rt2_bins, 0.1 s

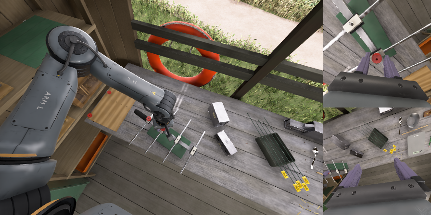R 538 -525 488, 1 1 -100, -10 -99 -1, 94. L 405 102 124, 0 0 -100, -55 83 0, 40. Base. Camera 217 25 798, 40 18 -90, 40 -91 0

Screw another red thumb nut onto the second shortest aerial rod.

0 128 128 128 128 128 128 0 128 128 133 128 128 128 146 128 128 128
